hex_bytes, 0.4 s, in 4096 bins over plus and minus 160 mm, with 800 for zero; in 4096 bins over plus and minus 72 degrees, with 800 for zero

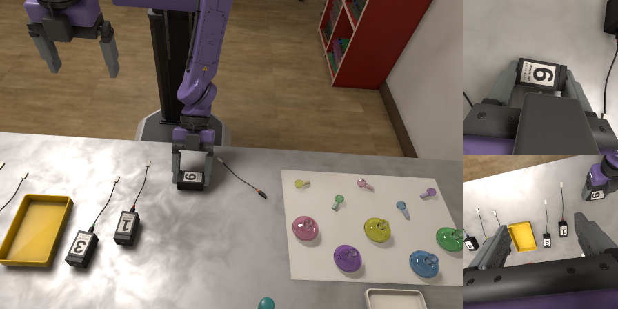R -235 383 473, 0 100 0, 100 0 -3, 94. L -44 661 420, -2 73 -68, -100 0 3, 65. Camera 682, 6 80 60, 100 -8 0

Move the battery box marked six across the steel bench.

7BD8F499779087895E00081480A7AF800800800111
